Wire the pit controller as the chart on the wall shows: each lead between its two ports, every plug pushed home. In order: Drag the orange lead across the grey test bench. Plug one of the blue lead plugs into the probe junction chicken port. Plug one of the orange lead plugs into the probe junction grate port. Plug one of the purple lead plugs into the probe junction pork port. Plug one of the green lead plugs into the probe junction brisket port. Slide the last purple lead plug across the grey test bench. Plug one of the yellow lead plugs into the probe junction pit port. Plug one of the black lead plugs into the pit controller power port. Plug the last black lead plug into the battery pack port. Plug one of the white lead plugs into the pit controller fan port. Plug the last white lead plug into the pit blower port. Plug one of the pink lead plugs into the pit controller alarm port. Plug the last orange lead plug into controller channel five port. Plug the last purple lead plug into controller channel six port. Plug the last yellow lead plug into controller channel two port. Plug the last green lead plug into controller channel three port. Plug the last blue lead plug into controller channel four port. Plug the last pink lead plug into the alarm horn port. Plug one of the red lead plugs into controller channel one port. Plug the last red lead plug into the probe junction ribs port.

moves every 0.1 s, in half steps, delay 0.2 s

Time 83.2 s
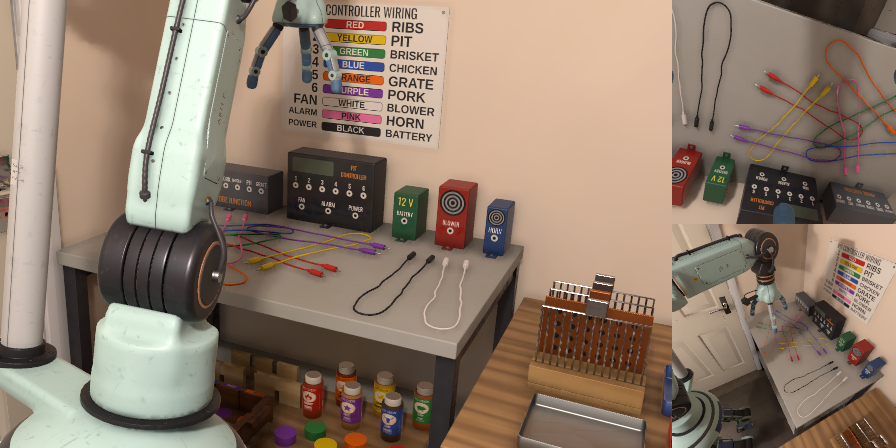C518 R486535561500600500421500561142t500418647i571541647m429541647e467491479

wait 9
R502504499t500501500i499500500m501500500
R514528492t500512500i490494500m510494500
R530556483
R542576476t500510499i491495499m509495499
R547588472t500507499i491495499m509495499
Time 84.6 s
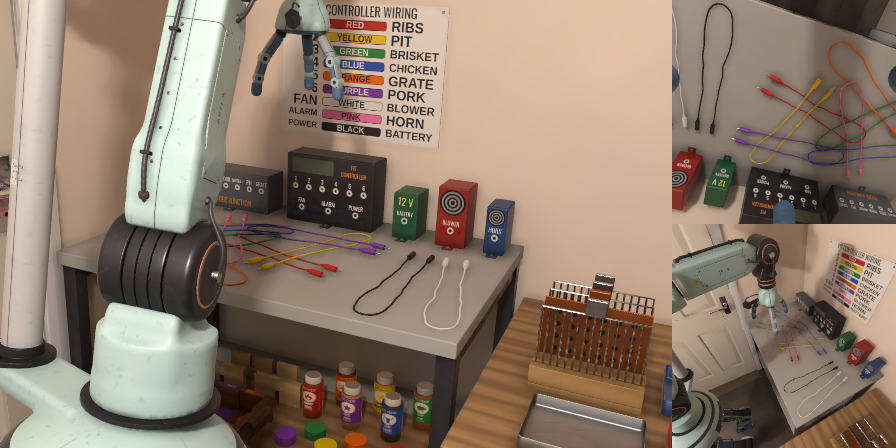C518 R488540560500600500421500561133t500425647i565537647m435537647e467491478

R547590472t500506500i490495500m510495500
R549594472t500505500i490494500m510494500
R549592472t500506500i489494500m511494500
R551594471t500507500i490494500m510494500
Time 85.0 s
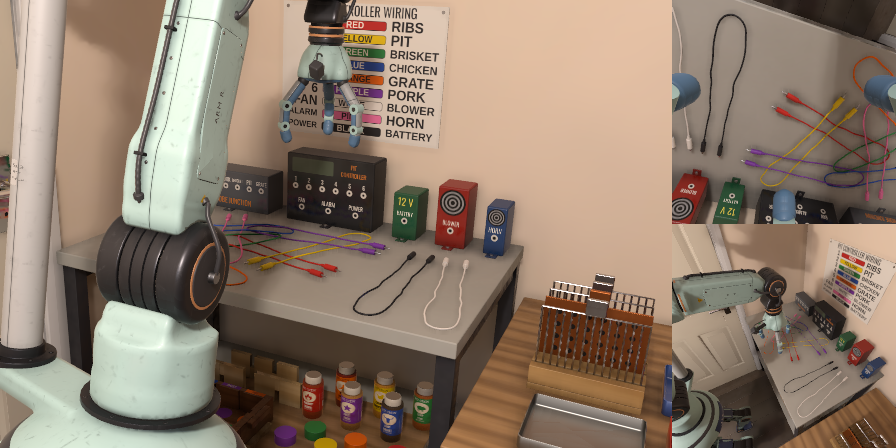C518 R499559554500600500421500561109t500435647i553531647m447531647e468490474

R550592473t500508500i490494500m510494500
R548590474t500508500i490494496m510494496
R540578477t500509500i490494492m510494492
R531558481t500509500i488493487m512493487
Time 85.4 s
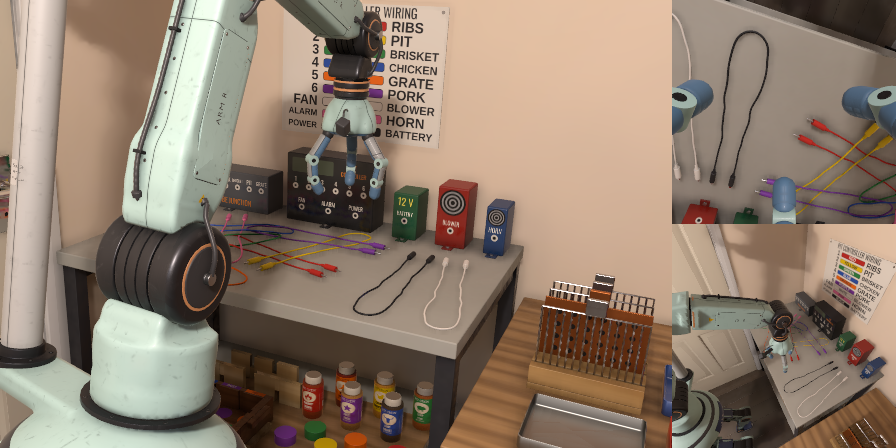C518 R510580548500600500421500561085t500444647i541524646m459524646e470491475

R517532489t500510498i489494490m511494490
Rt500512493i490494494m510494494
Rt500512490i491495498m509495498
Rt500512488i495497499m505497499
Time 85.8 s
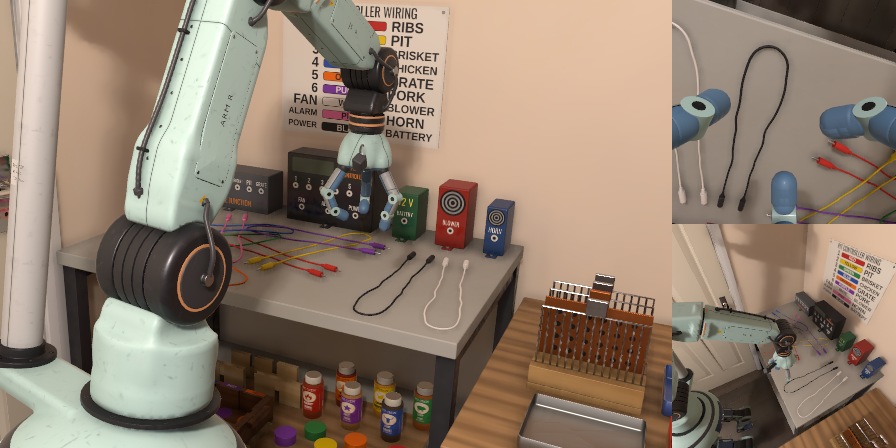C518 R515591545500600500421500561055t500456645i527516634m473516634e474492478

R500500500t500511492i496497499m504497499
Rt500508496
Rt500506499i498499500m502499500
Rt500505500
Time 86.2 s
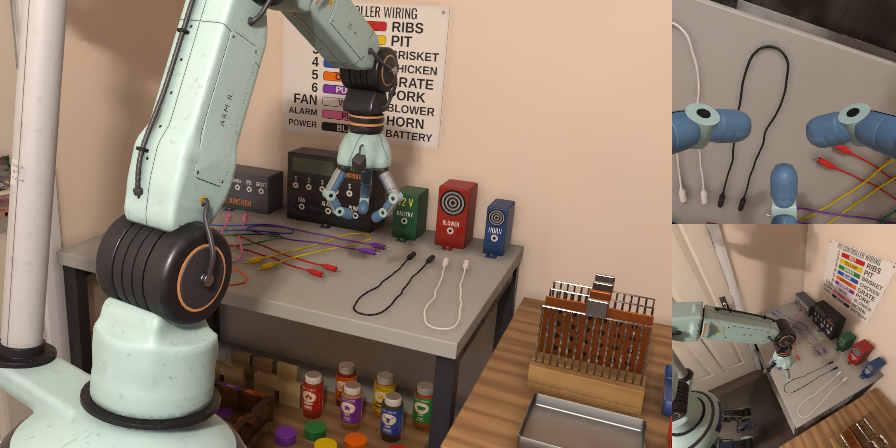C518 R515591545500600500421500561034t500471633i520511633m480511633e474492478

Rt500505500
R490502508i499499499m501499499
R467506526500494500500t500504498i496498497m504498497
R444510542500480500500t500501500i500500501m500500501
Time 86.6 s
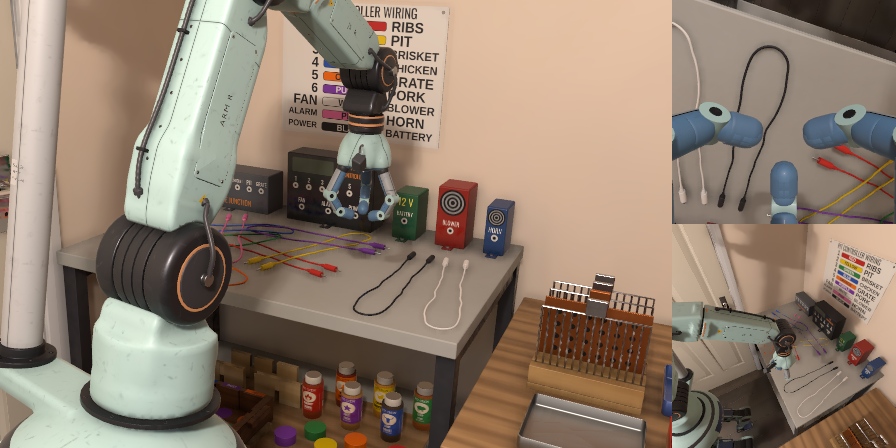C518 R515591545500600500421500561028t500478633i519511633m481511633e474492478

R429512555500462500500i501501501m499501501
R425516559501448502500t500499501
R426518558501440502500
R428518555501438502500
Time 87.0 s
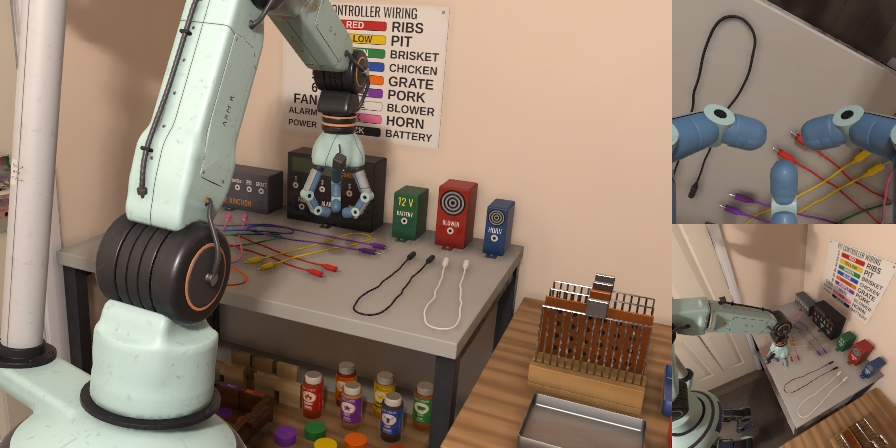C518 R502593555501600500410501544025t500479632i518510632m482510632e472493482

R429520555501438502500
R430522552501438502500
R430524552503438501500
R431526554503438501500
